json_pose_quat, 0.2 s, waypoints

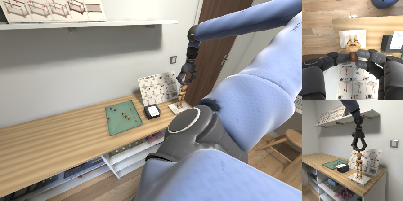R 274 -849 291, 0 0 -100, 61 79 0, 16, tips 0 -21 158, 15 18 159, -15 18 160. Base. Head -56 40. Camera 98 -81 726, 43 -63 -64, -83 -56 0
{"arm": {"position": [0.274, -0.849, 0.291], "rotation": [0.001, 0.323, 0.946, -0.001], "gripper": 0.016, "thumb": [0.000, -0.021, 0.158], "index": [0.015, 0.018, 0.159], "middle": [-0.015, 0.018, 0.160]}, "base": [0.000, 0.000, 0.000], "head": [-0.981, 0.695]}

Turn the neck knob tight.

{"arm": {"position": [0.274, -0.848, 0.292], "rotation": [0.001, 0.388, 0.921, -0.001], "gripper": 0.002, "thumb": [0.000, -0.016, 0.156], "index": [0.015, 0.014, 0.157], "middle": [-0.015, 0.013, 0.158]}, "head": [-0.978, 0.695]}
